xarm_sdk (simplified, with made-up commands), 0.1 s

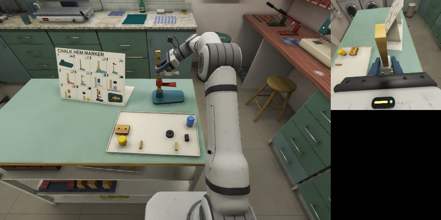R 729 189 208, -4 80 -60, 100 4 -1, 32. Base. Camera 3 150 667, 68 0 -73, 0 -100 0
arm.set_servo_cartesian([728.8, 189.4, 208.2, -179.0, -53.0, 91.4])
arm.set_gripper_position(249)
base.move(0.0, 0.0, 0.0)

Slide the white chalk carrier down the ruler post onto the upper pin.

arm.set_servo_cartesian([728.8, 189.1, 208.3, -179.1, -52.9, 91.4])
arm.set_gripper_position(289)
